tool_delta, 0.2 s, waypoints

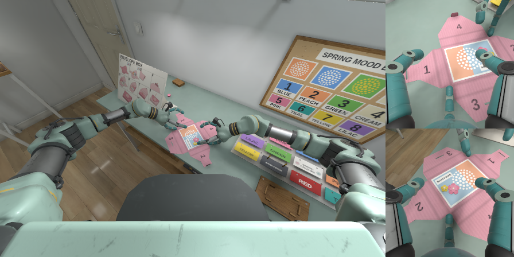R 61 561 377, -78 61 13, 45 40 80, 104, tips 0 -60 147, 52 30 147, -52 29 147. L -72 561 479, 78 60 15, 45 -39 -80, 105, tips 0 60 147, 52 -30 146, -52 -31 147. Base. Head 0 52. Camera 620, 0 79 61, 100 0 0

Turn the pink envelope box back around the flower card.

R525545499500500500503i500500500m497506499 L461543483500500499503t500499501i500500500m496499499 B500500500 E499500
